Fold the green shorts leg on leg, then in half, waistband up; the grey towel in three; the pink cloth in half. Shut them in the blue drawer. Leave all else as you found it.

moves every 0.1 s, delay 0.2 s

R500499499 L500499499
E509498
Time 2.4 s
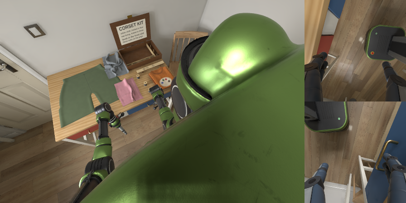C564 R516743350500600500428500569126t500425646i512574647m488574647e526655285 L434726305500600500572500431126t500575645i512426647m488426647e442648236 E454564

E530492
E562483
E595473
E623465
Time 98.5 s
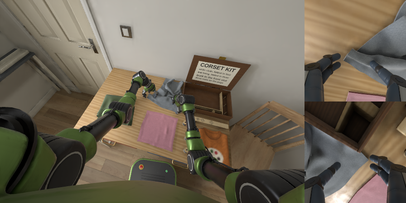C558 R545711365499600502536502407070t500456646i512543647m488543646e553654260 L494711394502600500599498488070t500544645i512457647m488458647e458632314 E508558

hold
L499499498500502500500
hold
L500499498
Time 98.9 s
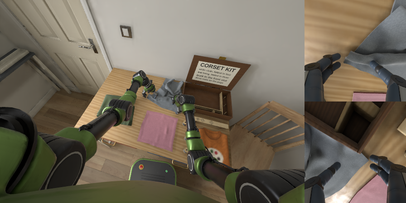C558 R545711365499600502536502407070t500456646i512543647m488543646e553654260 L493711393502600500597498476070t500544645i512457647m488458647e458629316 E508558

hold
R500500499 L500499499
R500502499 L500501499
R500503499 L500502499
R499503499 L500503498
R499503500 L500503498
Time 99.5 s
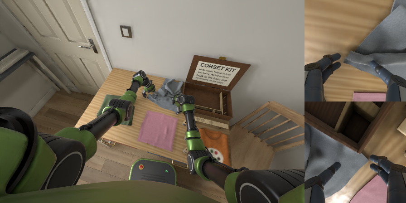C558 R545711365499600502536502407070t500456646i512543647m488543646e553654260 L493711393502600499597498475070t500544645i512457647m488458647e458629317 E508558

R500503500 L500503498
R500503500 L500503499
R500503499 L499503499
R500503499
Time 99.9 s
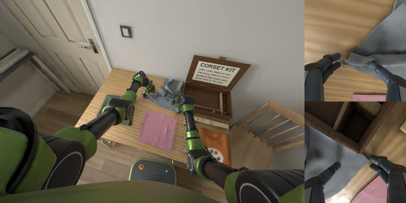C558 R545713365499600502536502407070t500456646i512543647m488543646e553654260 L493713393502600499597498475070t500544645i512457647m488458647e459628317 E508558

R500503499
R500504499 L500501498
L500502498
R500503499
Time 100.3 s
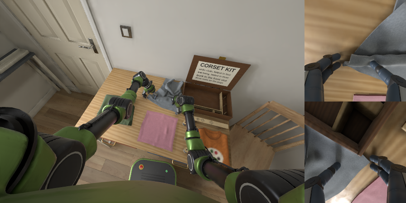C558 R545714365499600502536502407070t500456646i512543647m488543646e553654261 L493713393502600499597498475070t500545645i512457647m488458647e459628318 E508558

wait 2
Rt500505500i500495500m500495500 Lt500495501i500505500m500505500
R499502500 L501501498t500495500
R499502502t500505500 L503501498t500495500i500505500
R499502503t500505500i500495500m500495500 L503502498t500495500i500505500m500505500
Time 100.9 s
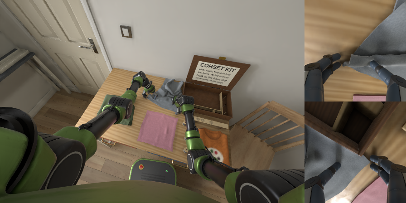C558 R545714365499600502536502407070t500456645i512543646m488543646e553654261 L494713393502600499597497475070t500544645i512457647m488458647e459627319 E508558

R499502503t500505500i500495500m500495500 L503502498t500495500i500505500m500505500
R498502502t500505500i500495500m500495500 L503502497t500495501i500505500m500505500
R498502502t500505500i500495500m500495500 L503502497t500495500i500505500m500505500
R499503502t500505500i500495500m500495500 L503502497t500495500i500505500m500505500
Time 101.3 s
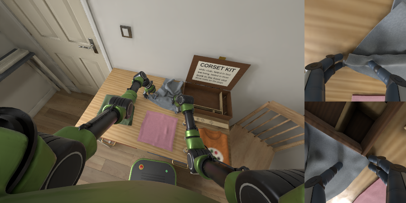C558 R545714366499600502536502407059t500462645i512539646m488538646e553653262 L495713393503600499597497475059t500540645i512464647m488464647e459627319 E508558

R499503502t500505500i500495500m500495500 L503502497t500495500i500505500m500506500
R499503502t500505500i500495500m500495500 L503502497i500505500m500506500
R498503502t500505500i500495500 L503502497t500495501i500505500m500506500
R498502503i500495500m500495500 L503502498i500505500m500506500
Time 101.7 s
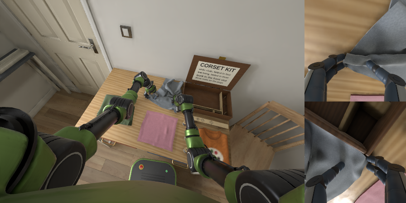C558 R544714368499600503536503407050t500467645i512534646m488533646e553653263 L496713393503600499597497475048t500535645i512469647m488469647e460627318 E508558

Rt500504500i500495500 L503502497t500495501i500505500m500506500
R499503502t500504500i500495500m500496500 L503503497t500495500i500505500m500506500
R499503502499500500500t500504500i500496500m500496500 L503502497t500495500i500505500m500506500
R499503502t500504500i500496500m500496500 L503502497t500495500i500505500m500506500
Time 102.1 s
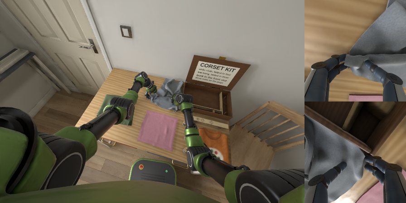C558 R544714369499600503536503407040t500472645i512529646m488528646e553653265 L497713392503600499597497475037t500530646i512475647m488476647e460627318 E508558

R499503502t500504500i500496500m500496500 L503502498t500495500i500505500m500506500
R499503502i500496500m500496500 L503502498t500495500i500505500m500506500
R498503502t500503501i500496500m500496500 L503502497t500495500i500505500m500506499
R498503502t500503501i500496500m500496500 L503502497t500495500i500506500m500506499
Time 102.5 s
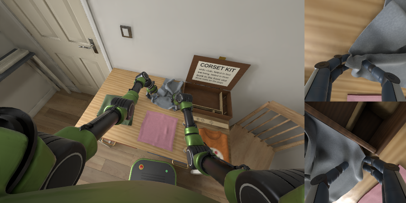C558 R543714370499600503536503407031t500476645i512525646m488524646e553652266 L499713392503600499597497475026t500525645i512480647m488483647e461628318 E508558

R498503502t500503501i500496500m500496500 L503502497i500506500m500506500
R499503502t500503501i500496501m500496501 L503502498t500496501i500506500m500505500
R499503502t500503501i500496501m500496501 L503502498t500496501i500506500m500505500
R499503502t500503501i500495500m500495500 L503503498t500496501i500506500m500506500
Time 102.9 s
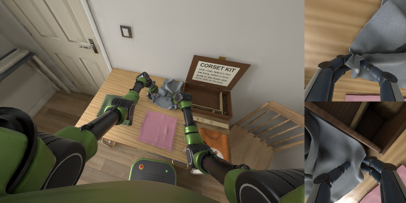C558 R543714371499600503536503407023t500481645i512521646m488520646e553652267 L500713392502600499597498475016t500520645i512485647m488489647e461628318 E508558

R499503501t500503501i500494500m500494500 L503503498t500495500i500507499m500506500
Rt500504501i500494500m500494500 Lt500495500i500507499m500506500
Rt500504501i500494500m500494500 L500502498t500499500i500508499m500506499
Rt500504500i500494499m500494499
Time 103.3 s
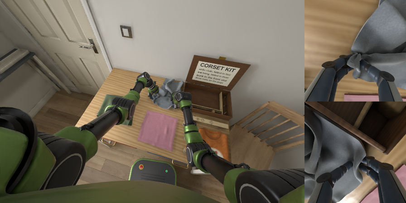C558 R542714373499600503536503407012t500486645i512515647m488515647e553651269 L501713392502600499597498475006t500515646i512491648m488494648e462627318 E508558

R500504498t500500499i500494500m500494500 Lt500495498i500506497m500507497
Rt500499500i500494500m500494500 Lt500484493i500512493m500514493
Ri500494500m500494500 Lt500476488i500518489m500520489
Ri500493499m500493499 Lt500474487i500520489m500522488
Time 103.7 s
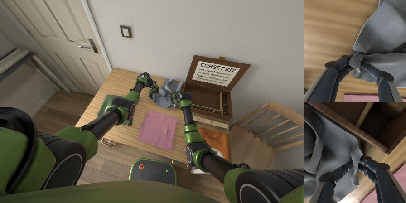C558 R542713373499600503536503407004t500489646i512510647m488510647e553651269 L501713391502600499597498475003t500515646i512495648m488496648e462628318 E508558

Ri500492499m500492499 Li500518490
Rt500509497i500491496m500490496
Rt500519491i500484491m500483491
Rt500527485i500478487m500478487
Rt500526486
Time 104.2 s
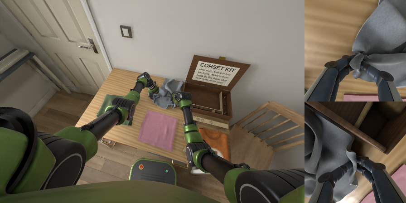C558 R542713373499600502536503407001t500487646i512505648m488505648e553651269 L501713391502600499597498475000t500513644i512497646m488497647e462628318 E508558

Ri500479489
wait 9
R500499498 L500498499501499501500
R499494498 L499493499501498501500
R499488499500500499500 L499486499502497501500
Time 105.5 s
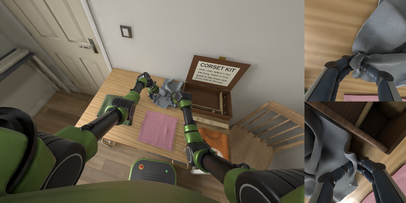C558 R542714373499600502536503407000t500489645i512504647m488504647e553651269 L501713391502600499597498475000t500513644i512497646m488497647e462628317 E508558

R498481499501500499500 L498480498503496500500
R497477499502500498500 L498477497504495500500
R497476499 L497476497504494500500
R497476499501500498500 L497476498504494500500
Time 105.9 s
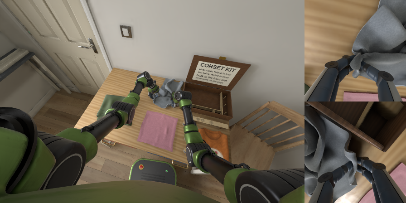C558 R542711372500600502536502407000t500489645i512504647m488504647e552651267 L501710391501600501598499478000t500513644i512498645m488497647e461632312 E508558

R498476500501500498500 L497476499505493499500
R497476501502500499500 L497476500505493498500
R497476502503500499500 L497477499505493498500
R497476502503499499500 L497477499505493498500
